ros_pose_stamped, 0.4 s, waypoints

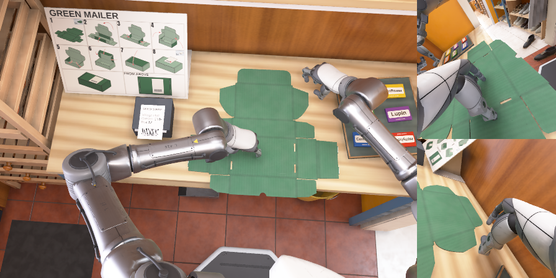R 735 -138 78, 16 18 -97, 74 63 24, 18, tips 16 27 122, 17 75 124, 7 47 80, -11 44 71. L 508 68 18, -5 -1 -100, -8 100 0, 58, tips 10 0 134, 15 -101 136, 7 -47 79, -11 -44 70. Base. Camera 128 144 1246, 33 3 -94, 7 -100 -1
right_pose: {position: {x: 0.7346, y: -0.1381, z: 0.0784}, orientation: {x: 0.415, y: 0.901, z: 0.117, w: 0.037}}
right_gripper: {position: 0.0180}
right_thumb: {thumb_x: 0.0158, thumb_y: 0.0269, thumb_z: 0.1220}
right_index: {index_x: 0.0175, index_y: 0.0752, index_z: 0.1236}
right_middle: {middle_x: 0.0068, middle_y: 0.0470, middle_z: 0.0804}
right_ring: {ring_x: -0.0107, ring_y: 0.0435, ring_z: 0.0714}
left_pose: {position: {x: 0.5080, y: 0.0681, z: 0.0175}, orientation: {x: 0.039, y: -0.999, z: 0.002, w: 0.024}}
left_gripper: {position: 0.0576}
left_thumb: {thumb_x: 0.0103, thumb_y: -0.0002, thumb_z: 0.1342}
left_index: {index_x: 0.0151, index_y: -0.1010, index_z: 0.1362}
left_middle: {middle_x: 0.0068, middle_y: -0.0470, middle_z: 0.0790}
left_ring: {ring_x: -0.0106, ring_y: -0.0436, ring_z: 0.0697}
base: {forward: 0.0000, left: 0.0000, turn_left: 0.000}

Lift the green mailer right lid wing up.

right_pose: {position: {x: 0.7353, y: -0.1481, z: 0.0484}, orientation: {x: 0.414, y: 0.902, z: 0.114, w: 0.034}}
right_gripper: {position: 0.0182}
right_thumb: {thumb_x: 0.0163, thumb_y: 0.0282, thumb_z: 0.1227}
right_index: {index_x: 0.0170, index_y: 0.0753, index_z: 0.1234}
right_middle: {middle_x: 0.0065, middle_y: 0.0472, middle_z: 0.0804}
right_ring: {ring_x: -0.0107, ring_y: 0.0433, ring_z: 0.0721}
left_pose: {position: {x: 0.5058, y: 0.0701, z: 0.0055}, orientation: {x: 0.036, y: -0.999, z: -0.004, w: 0.028}}
left_gripper: {position: 0.0607}
left_thumb: {thumb_x: 0.0099, thumb_y: 0.0011, thumb_z: 0.1340}
left_index: {index_x: 0.0161, index_y: -0.1029, index_z: 0.1358}
left_middle: {middle_x: 0.0069, middle_y: -0.0470, middle_z: 0.0783}
left_ring: {ring_x: -0.0106, ring_y: -0.0434, ring_z: 0.0693}
